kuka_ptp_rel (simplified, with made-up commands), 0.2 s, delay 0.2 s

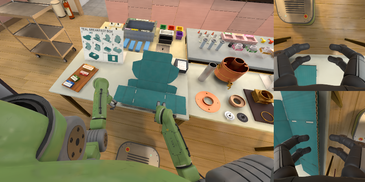R joints -29 -53 64 86 141 86 5, 410 -83 828, 47 0 -88, -88 -1 -47, 47, tips 19 -32 131, 18 32 130, -18 31 131, -18 -31 130. L joints 18 -28 60 67 48 -136 -58, 375 303 799, -14 0 -99, 0 100 0, 47, tips 18 31 131, 18 -31 131, -18 -31 130, -18 31 130. Torso joints 723. Base. Camera 99 15 1556, 52 11 -85, 21 -98 0

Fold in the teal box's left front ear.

R: PTP_REL {A1 0.04, A2 -0.01, A3 0.05, A4 -0.07, A5 0.05, A6 -0.05, A7 -0.02}
R: GRIP(44.0)
R: SET_thumb({thumb_x 0.0, thumb_y 2.5, thumb_z -0.8})
R: SET_index({index_x 0.0, index_y -3.3, index_z -0.3})
R: SET_middle({middle_x 0.0, middle_y -2.8, middle_z 0.1})
R: SET_ring({ring_x 0.0, ring_y 2.1, ring_z 0.1})
L: GRIP(46.3)
